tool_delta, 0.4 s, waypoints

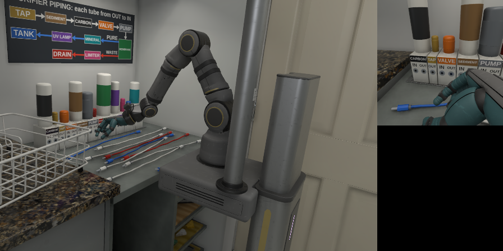R -312 359 1092, -47 68 -56, -78 -2 63, 13, tips 13 20 104, 14 54 105, 5 36 62. Base. Camera 447, 2 26 97, 100 -9 0

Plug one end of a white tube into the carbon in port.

R495499509512496491499t500502501i499502500m500501500 B500500500
